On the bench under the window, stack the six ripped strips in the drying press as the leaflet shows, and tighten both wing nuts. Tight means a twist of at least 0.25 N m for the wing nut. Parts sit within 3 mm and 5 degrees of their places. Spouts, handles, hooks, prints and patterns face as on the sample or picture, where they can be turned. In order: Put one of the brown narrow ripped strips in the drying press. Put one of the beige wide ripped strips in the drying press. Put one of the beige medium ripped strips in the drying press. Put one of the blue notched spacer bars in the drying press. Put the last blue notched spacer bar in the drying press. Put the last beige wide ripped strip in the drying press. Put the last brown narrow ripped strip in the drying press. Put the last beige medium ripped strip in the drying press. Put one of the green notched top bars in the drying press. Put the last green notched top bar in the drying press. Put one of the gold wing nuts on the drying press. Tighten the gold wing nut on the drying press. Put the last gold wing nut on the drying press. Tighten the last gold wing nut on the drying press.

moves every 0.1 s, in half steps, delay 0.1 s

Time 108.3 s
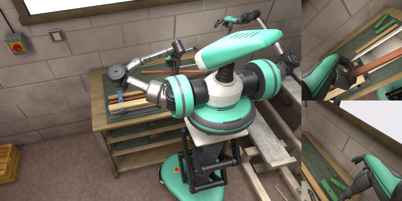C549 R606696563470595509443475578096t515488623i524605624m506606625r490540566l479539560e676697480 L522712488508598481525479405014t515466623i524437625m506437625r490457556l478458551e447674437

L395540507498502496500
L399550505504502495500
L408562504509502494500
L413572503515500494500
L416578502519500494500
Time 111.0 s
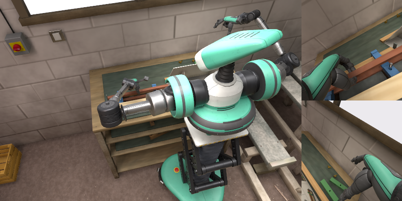C549 R606696563470595509443475578096t515488623i524605624m506606625r490540566l479539560e676697480 L465756492521598506520502402015t515467624i523438625m507438625r490457556l478458551e444679387

L500512500498498503500
L502510501496498502500
L500510500
L500510500499500502500
L500512500t502484495m499508497
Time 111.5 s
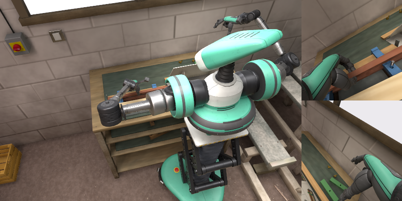C549 R606696563470595509443475578096t515488623i524605624m506606625r490540566l479539560e676697480 L464759492519598504522500402015t515467624i523438625m507438625r490457556l478458551e444680389

L500510503t502481493i499509497m499509496
L499506504t503479492i499510496m499510495
L501502498
L502500491t502478492i499511496m499511496
L500502493
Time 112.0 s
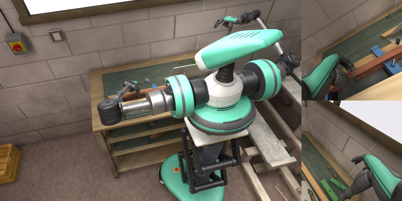C549 R606696563470595509443475578096t515488623i524605624m506606625r490540566l479539560e676697480 L464761492519598504522500402014t515467624i523438624m506438625r490457556l478458551e444680390

L500504500
hold
L499502502
hold
hold
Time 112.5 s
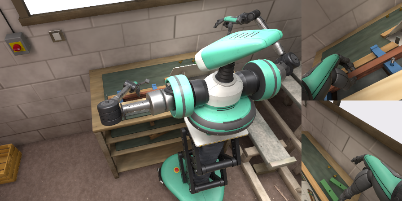C549 R606696563470595509443475578096t515488623i524605624m506606625r490540566l479539560e676697480 L464762492519598504522500402014t515467624i524438624m506438625r490457556l478458551e444680390

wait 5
Lt501489497i499506499m500506498
Lt500500499i500501500m500501500
Lt500501500i500499500m500499500
Lt500501500i500498500m500498500
Lt500501500i500497500m500497500
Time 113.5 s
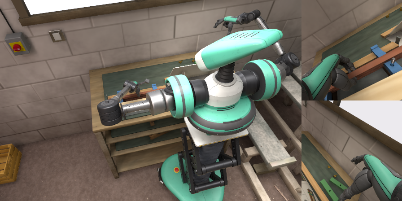C549 R606696563470595509443475578096t515488623i524605624m506606625r490540566l479539560e676697480 L464762492519598504522500402018t515470624i524437625m506437626r490457556l478458551e444680390

Lt500502500i500497500m500497500
L498500499t500503500m500497500
Lt500503500m500497500r500501502l500501502
Lt500503500r500501504l500501503
Li500499500l501502506
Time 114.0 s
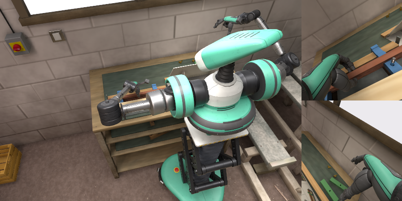C549 R606696563470595509443475578096t515488623i524605624m506606625r490540566l479539560e676697480 L464762492519598504522500402024t514473624i524434625m506432626r490458557l478458552e444680390

Lr500501506l501501503
Li500499501m501500500r500500504
Lr500500503l500500502
Lr500500502
Lt501501501r500500502
L502498501l500500502
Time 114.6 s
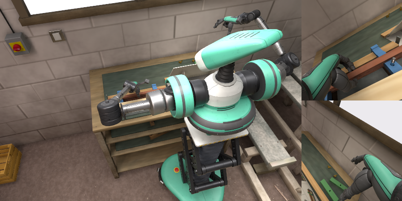C549 R606696563470595509443475578096t515488623i524605624m506606625r490540566l479539560e676697480 L464762492519598504522500402027t514474624i524432626m507432626r490459564l478460557e444680390

L508492503r500501501
L516482509r500501501
L531464518l501501501
L545448526
L557440537501500498500
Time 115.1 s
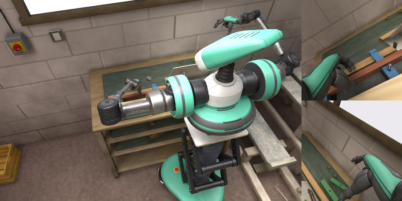C549 R606696563470595509443475578096t515488623i524605624m506606625r490540566l479539560e676697480 L468757494519598504522500402028t515475625i524432626m507432626r490460566l478460559e443680391

L563442546t500501500i500498500m500498500
L566458562t500506500i500493500m500493500
L565476573501500498500
L564496582e499522606
L562508588
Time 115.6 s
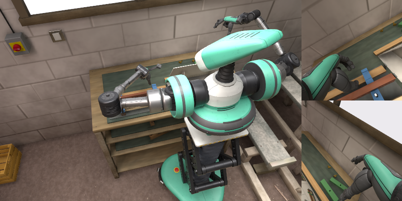C549 R606696563470595509443475578096t515488623i524605624m506606625r490540566l479539560e676697480 L484746509520598505522501403039t515480625i524426626m507426626r490460566l479461560e441684405

L561514593501500498500
L562516591
L562520588
L562528581
L559544569501498498500e541526583
